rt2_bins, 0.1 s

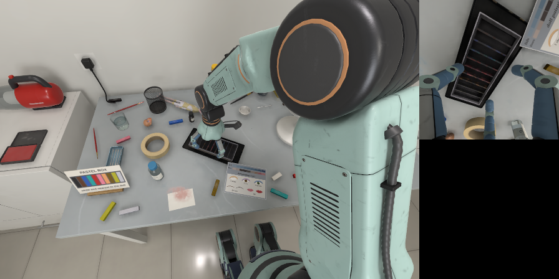R 420 126 46, -1 0 -100, -80 60 1, 94, tips 0 -58 147, 46 27 147, -46 28 146. Base. Head -10 56. Camera 53 197 635, 55 -10 -83, -17 -98 0

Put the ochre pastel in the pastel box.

0 119 130 130 128 128 102 122 128 128 128 126 126 128 131 126 128 128 128 128 128 128
